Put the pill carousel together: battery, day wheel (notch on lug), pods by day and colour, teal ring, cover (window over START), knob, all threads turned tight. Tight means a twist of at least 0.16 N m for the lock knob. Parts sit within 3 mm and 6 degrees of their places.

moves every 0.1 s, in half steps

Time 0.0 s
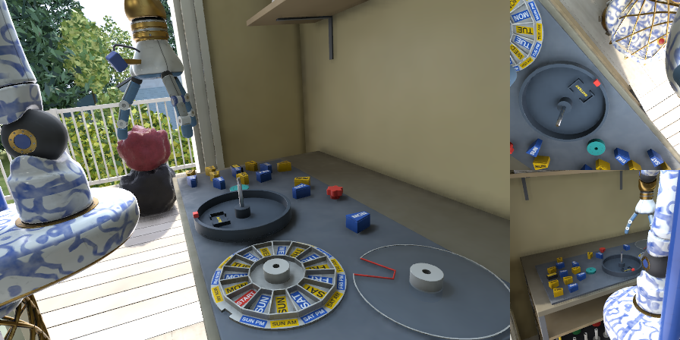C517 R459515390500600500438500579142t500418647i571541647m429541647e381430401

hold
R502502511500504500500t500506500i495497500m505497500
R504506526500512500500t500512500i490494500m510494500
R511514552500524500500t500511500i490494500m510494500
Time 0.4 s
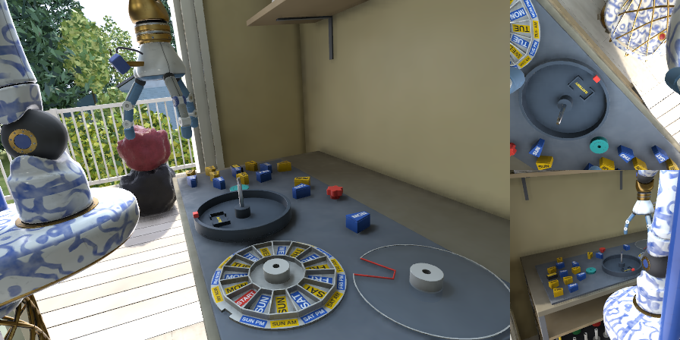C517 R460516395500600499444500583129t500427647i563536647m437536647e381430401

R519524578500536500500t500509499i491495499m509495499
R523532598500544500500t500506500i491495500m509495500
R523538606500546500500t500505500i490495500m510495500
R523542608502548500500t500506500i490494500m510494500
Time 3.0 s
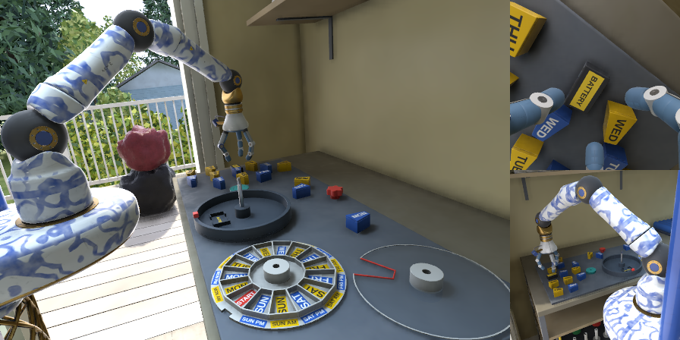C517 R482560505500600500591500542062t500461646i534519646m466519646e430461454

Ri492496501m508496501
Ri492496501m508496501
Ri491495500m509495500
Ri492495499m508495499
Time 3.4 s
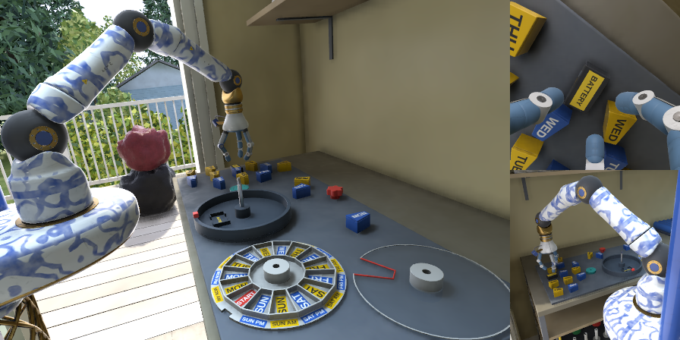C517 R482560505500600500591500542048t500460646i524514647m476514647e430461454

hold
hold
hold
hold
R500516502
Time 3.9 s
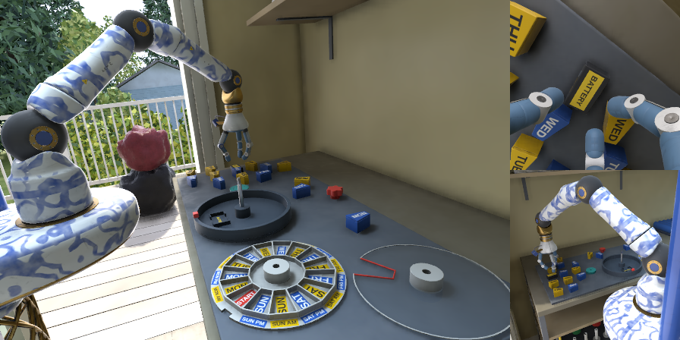C517 R482560505500600500591500542039t500460646i519511646m481511646e430461454

R501534504
R501542506498502500500
R499538504
R500522502500500498500
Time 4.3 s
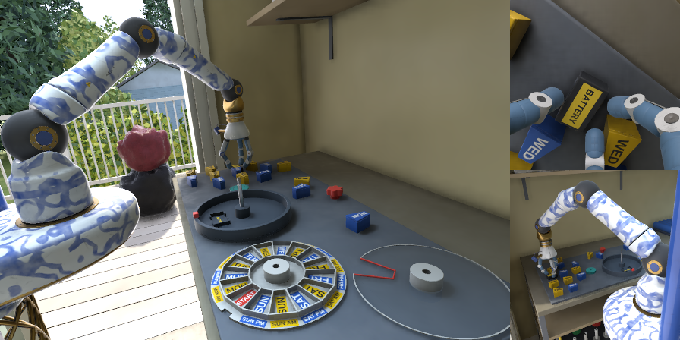C517 R482567506500600499591501541039t500460646i519511646m481511646e431465457

R500506500
hold
hold
Rt500508500i493496500m507496500
hold
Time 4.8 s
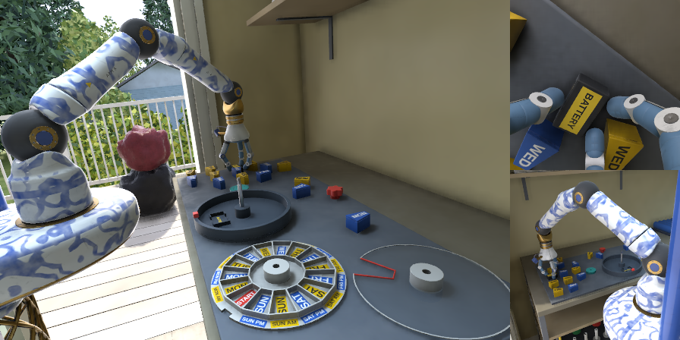C517 R482569506500600500591500541036t500462646i517510647m483510647e431465457

hold
R500500500t500507500i495497500m505497500
Rt500509500i494496499m506496499
Rt500511499i493494498m507494498
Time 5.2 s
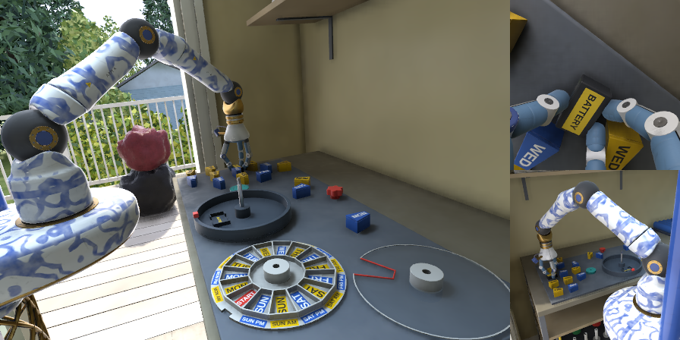C517 R482569506500600500591500541027t500466647i513509648m487509648e431465457

Rt500512497i493493496m507493496
Rt500512495i494491495m507491495
Rt500511494i496491495m504491495
hold
hold
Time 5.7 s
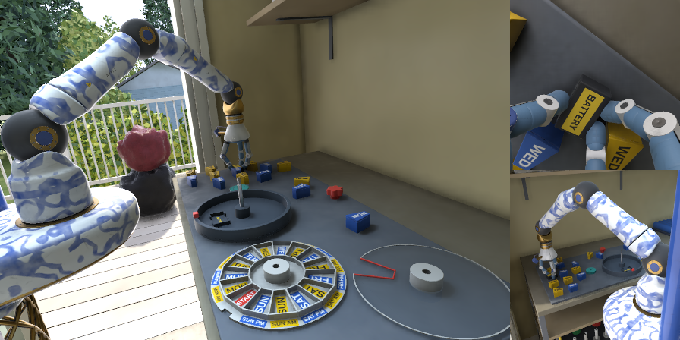C517 R482569506500600499591500541024t500466647i511507647m489507647e431465457

hold
R500484500
R498466498
R499436496
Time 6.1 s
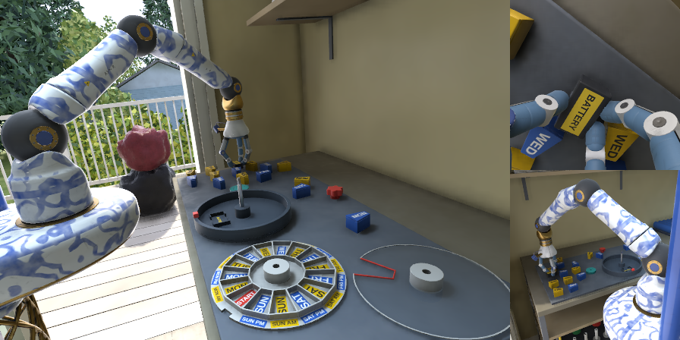C517 R482566506501600500591500541024t500466646i511507646m489507646e430464456

R499414487
R497412458
R496426427500502500500
R495452403500504500500
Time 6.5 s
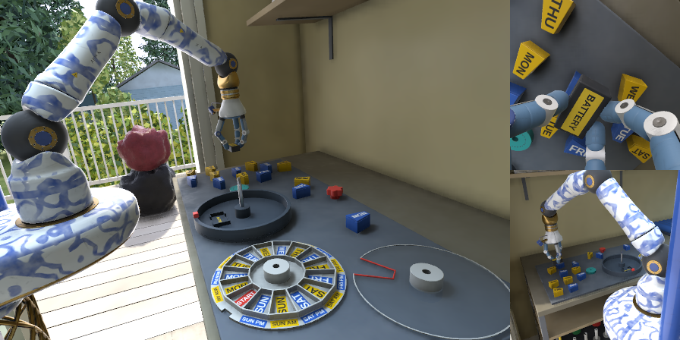C517 R482547495501600500591499541024t500466646i511507646m489507646e425452447

R493476388500504502500
R492492381500504502500
R492498379498504502500
R492500379498504500500
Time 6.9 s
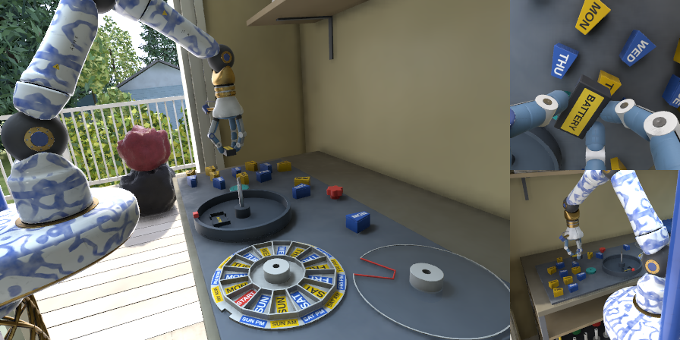C517 R481545468501600500593499538024t500466646i511507646m489507646e420442433

R492502379498504500500
R492500381500504502500
R492500381500504502500
R492500379498504500500
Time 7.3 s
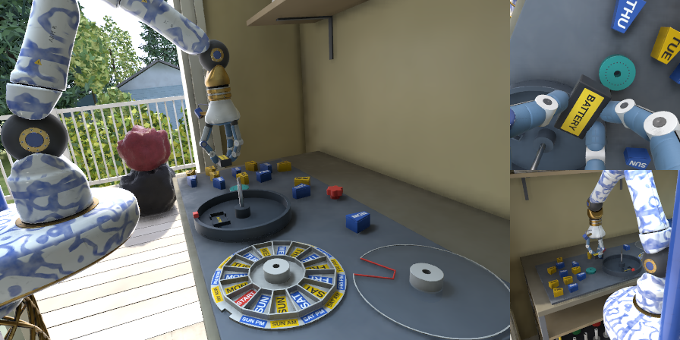C517 R479545442501600501594499535024t500466646i511507646m489507646e415436421

R492500379498504500500
R492502379498506502500
R494508384
R494524400498502500500
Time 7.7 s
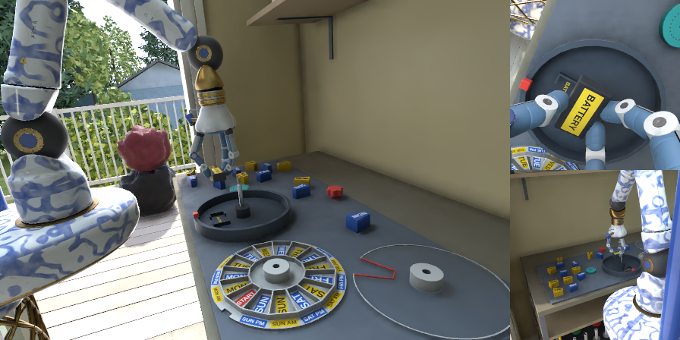C517 R478546415501600500595499532024t500466646i511507646m489507646e412434412

R496538419500504500500
R499550451
R499554479498500500500
R499542494
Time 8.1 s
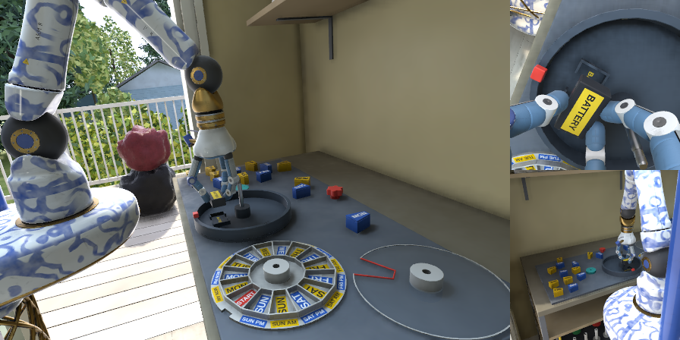C517 R477557406501600500595499531024t500466646i511507646m489507646e418436411

R500524498
R500510500
R500502502
hold
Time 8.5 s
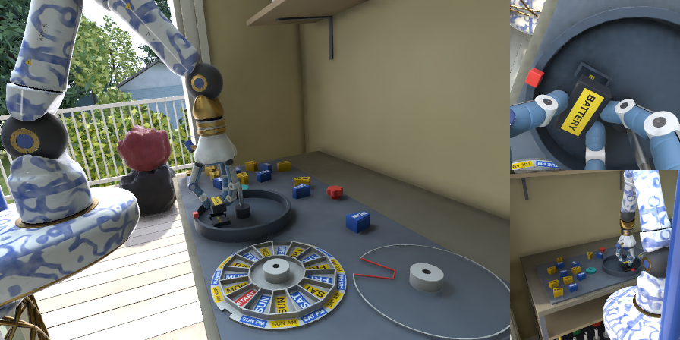C517 R477559406501600500595499531024t500466646i511507646m489507646e420437411

hold
R500510500
R500520500
R500522500
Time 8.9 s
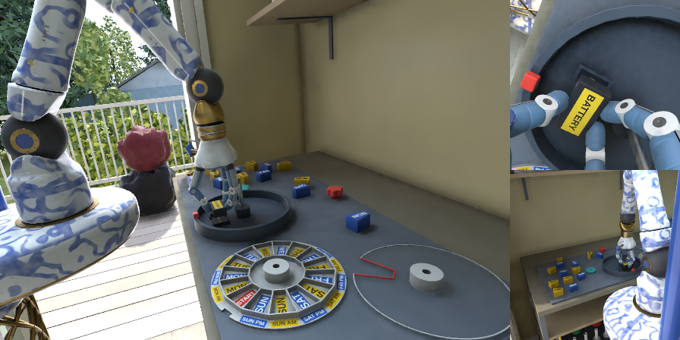C517 R477562406501600500595499531024t500466646i511507646m489507646e422438412

R500520500
R500516500
R500512500
R500508500
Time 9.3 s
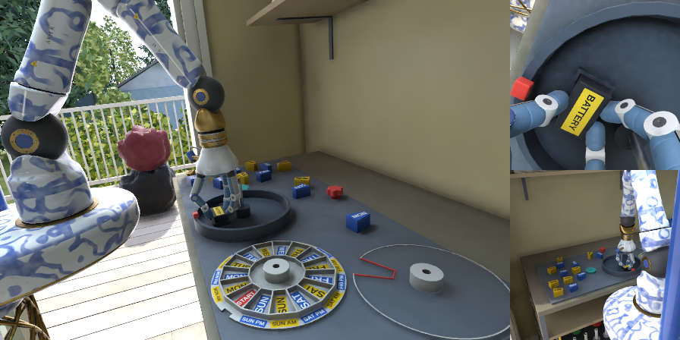C517 R477566406501600500595499531024t500466646i511507646m489507646e425439412

R500504500
R500502500
hold
hold
Rt500495500i507504500m493504500
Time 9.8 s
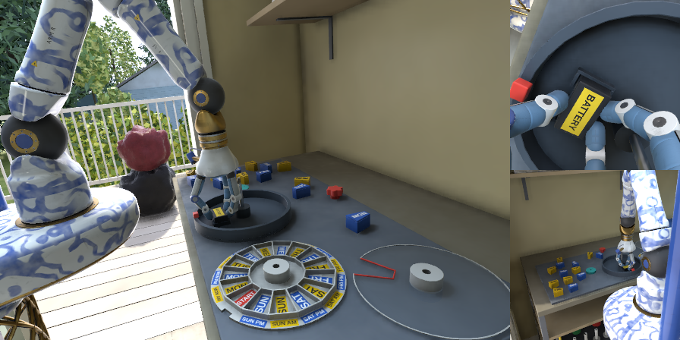C517 R477566406501600500595499531024t500466646i511507646m489507646e425440412

Rt500492500i506504499m494504499
Rt500490500i507504499m494504499
Rt500495500i506503500m494503500
Rt500501500i502501501m497501501
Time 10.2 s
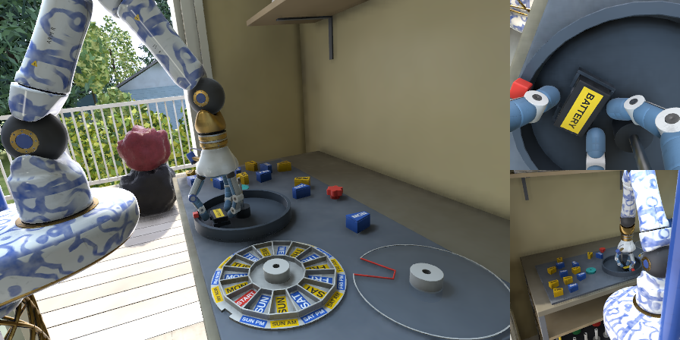C517 R477566406501600500595499531041t500456646i518511645m482511645e426440412

Rt500504500m499500501
Ri499499501m501499501
hold
hold
hold
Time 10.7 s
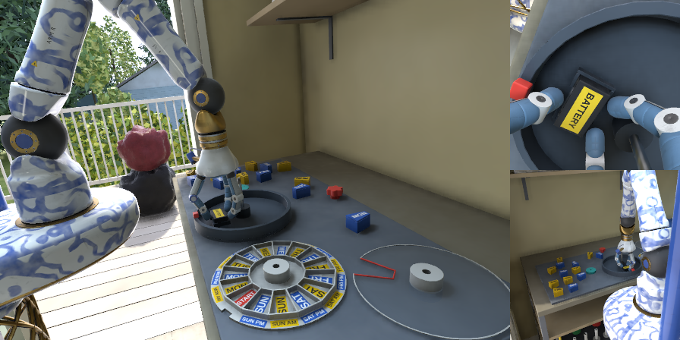C517 R477566406501600500595499531039t500460646i518511647m482511647e426440412

R500490500t500506500i511506500m489506500
R498478500t500504500i512507500m488507500
R498458500
R500440498m495503500
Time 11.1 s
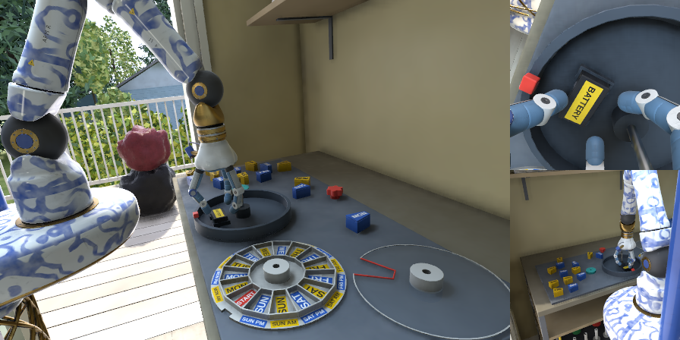C517 R477561406501600500595499531052t500464646i529517647m472516647e421438411

R507424487500498502500
R512418472
R524432450500498500500
R534452430500496500500
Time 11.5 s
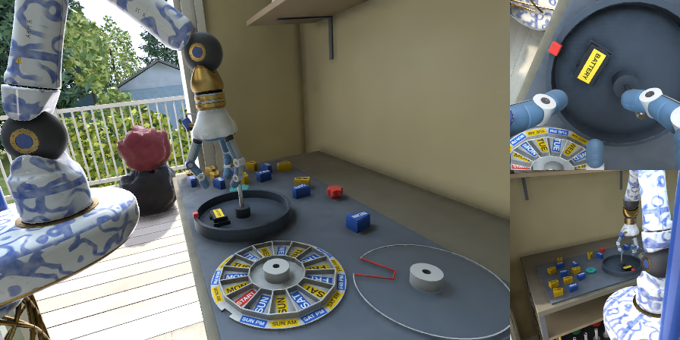C517 R479546402501600500595499532055t500464646i530518647m470518647e414434408

R539474417500496502500
R540494413500496502500
R540514413500496500500
R541532411498496500500
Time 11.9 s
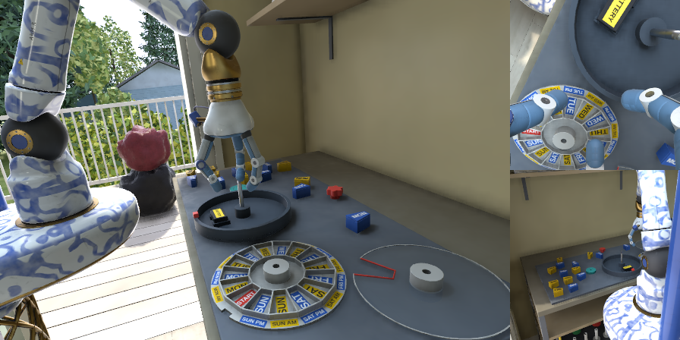C517 R489543381500600501594500535055t500464646i530518647m470518647e423438404

R540550413498496500500
R540562413498496500500
R540562415498496500500
R538554423498496498500
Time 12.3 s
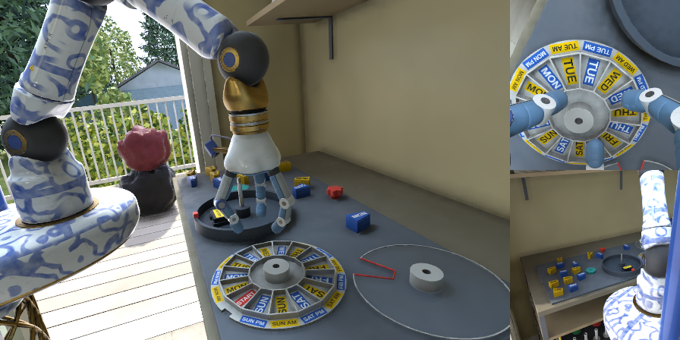C517 R498555362499600500592501538055t500464646i530518647m470518647e439449395

R527538443
R516524465498498498500
R508510483
hold
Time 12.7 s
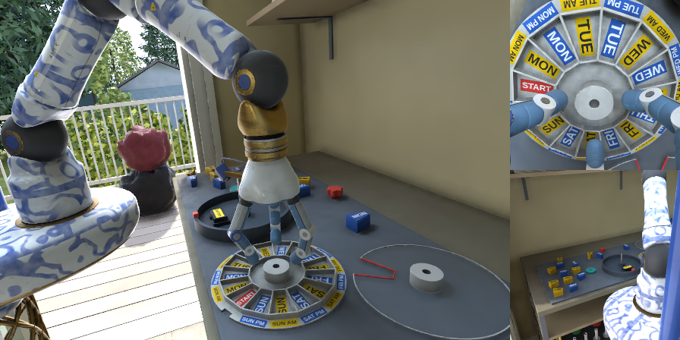C517 R503561353499600500592501540055t500464646i530518647m470518647e444455390

R500500502
R500500502
Rt500502501i499499500m501499500
Rt500502500i496498499m504498499
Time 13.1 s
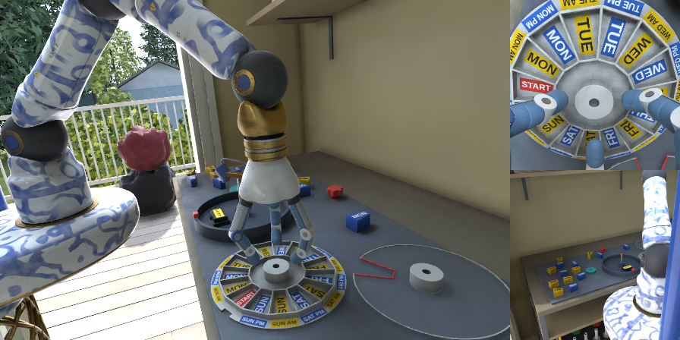C517 R503561353500600500592500540053t500465647i530517647m470517647e444455390

Rt500507498i490494497m510494497
Rt500501500i499500500m501500500
R500502500i503502501m497502501
R500514500
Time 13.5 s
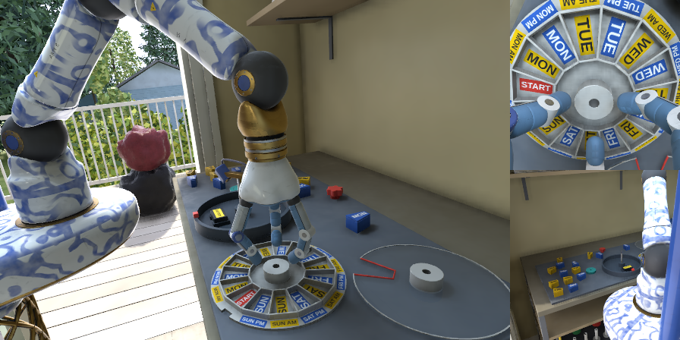C517 R503562353500600500592500540048t500467646i528516646m472516646e444455390

R498528500
R498534500500502500500m499500500
R498532500
R500520500
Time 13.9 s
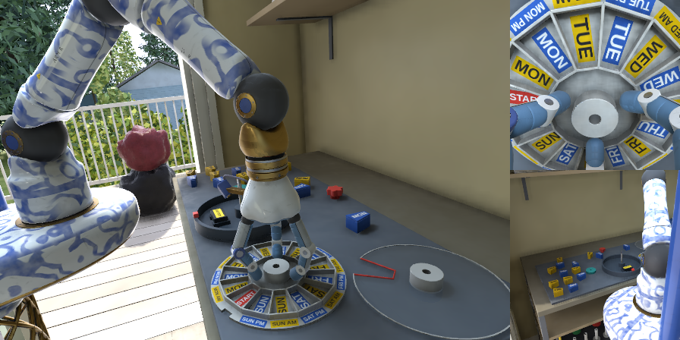C517 R503569353500600500592500539051t500467647i529517647m471517647e447458389

hold
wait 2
Rt500505500i496497500m504498500
hold
Rt500505500i496497500m504498500
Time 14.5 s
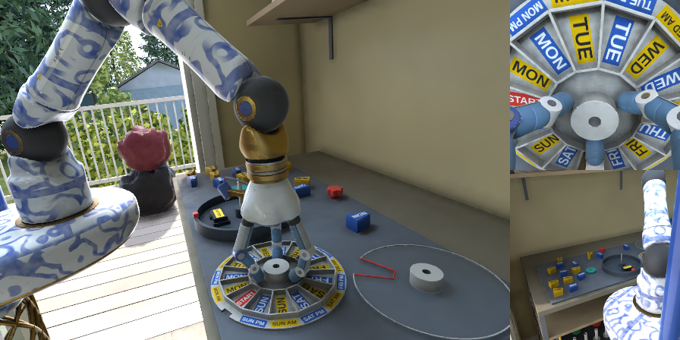C517 R503569353500600500592500539044t500471647i526515647m474515647e447458389

Rt500505500i495498500m504498500
Rt500501500i499500500m501500500
Rt500507498i492495497m508495497
Rt500514494i483490492m517490492
Rt500518492i478487488m521487489
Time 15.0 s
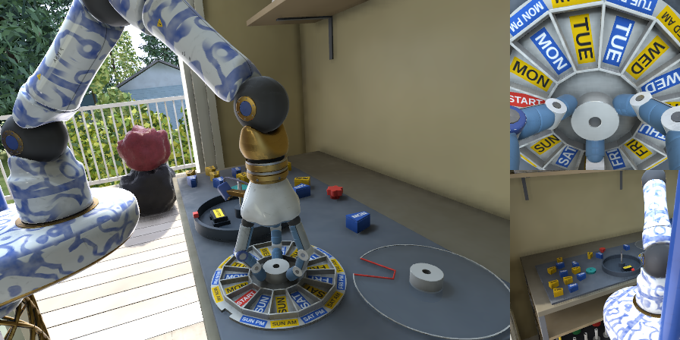C517 R503569353500600500592500539037t500474647i523513646m477513646e447458389

R500496500t500516493i481489490m519489491
R500490500t500514494i482489491m518490491
R500480500i483489491
R500470500
